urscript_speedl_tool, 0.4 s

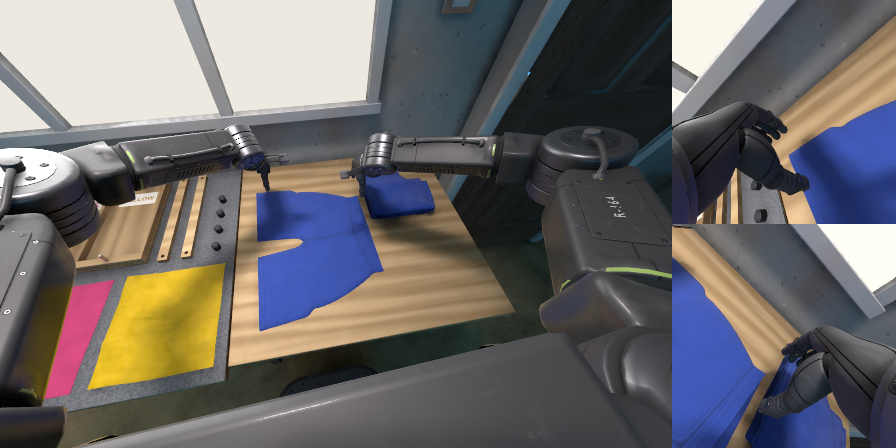R 64 494 496, 0 100 0, -20 0 98, 62, tips 13 4 105, 17 81 107, 3 77 105, -10 77 102, -23 78 91. L -197 483 508, 0 100 -1, 20 -1 -98, 60, tips 13 -3 105, 18 -76 106, 3 -75 105, -10 -75 102, -23 -77 91. Base. Head -11 54. Camera 606, 0 81 58, 100 0 0

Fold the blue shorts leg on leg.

speedl(in_tool([0.019, 0.018, 0.068, 0.00, 0.00, 0.00]), a=5) # right
rq_move(105) # right
set_thumb([0.000, 0.018, 0.001]) # right
set_index([0.000, -0.032, 0.001]) # right
set_middle([0.000, -0.016, 0.000]) # right
set_ring([0.000, -0.015, 0.000]) # right
set_little([-0.001, -0.016, 0.002]) # right
speedl(in_tool([-0.035, -0.045, 0.082, 0.00, 0.00, 0.00]), a=5) # left
rq_move(94) # left
set_thumb([0.000, -0.006, 0.000]) # left
set_index([0.000, 0.008, 0.000]) # left
set_middle([0.000, 0.012, 0.000]) # left
set_ring([0.000, 0.010, 0.000]) # left
set_little([0.000, 0.009, -0.001]) # left
set_base([0.000, 0.000, 0.000])
set_head([0.00, 0.00])
